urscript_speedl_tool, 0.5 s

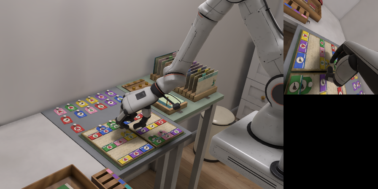R 28 785 1134, -11 98 17, -96 -6 -28, 4, tips 24 48 155, 25 85 157, 9 61 102, -14 57 90, -31 56 82. Base. Camera 825, 5 48 88, 100 -9 0

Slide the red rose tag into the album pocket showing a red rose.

speedl(in_tool([-0.089, 0.195, 0.034, -0.03, 0.02, -0.01]), a=5)
rq_move(248)
set_thumb([0.000, 0.000, 0.000])
set_index([0.000, 0.000, 0.000])
set_middle([0.002, 0.002, 0.002])
set_ring([0.000, 0.000, 0.006])
set_little([0.001, -0.002, 0.004])
set_base([0.000, 0.000, 0.000])
